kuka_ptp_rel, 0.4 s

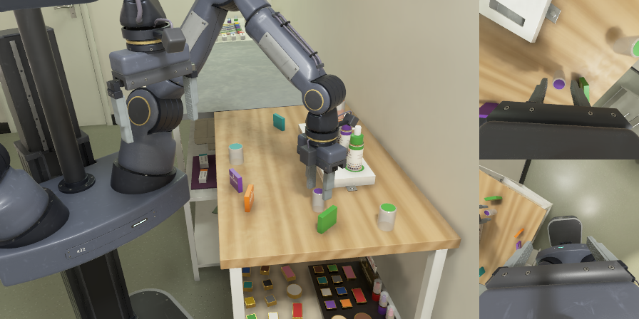R joints -48 30 1 74 -13 92 50, 373 56 309, 0 0 -100, 0 -100 0, 110. L joints 21 24 -2 99 -23 51 70, 430 391 57, 0 0 -100, 98 -20 0, 46. Torso joints 503. Base. Camera 925 -224 564, -69 54 -48, 64 76 -5

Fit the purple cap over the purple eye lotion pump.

R: PTP_REL {A1 -0.01, A2 -0.05, A3 0.00, A4 0.05, A5 0.00, A6 -0.01, A7 0.01}
L: PTP_REL {A1 0.74, A2 2.16, A3 -0.41, A4 1.11, A5 -0.93, A6 -3.79, A7 0.57}
L: GRIP(41.1)
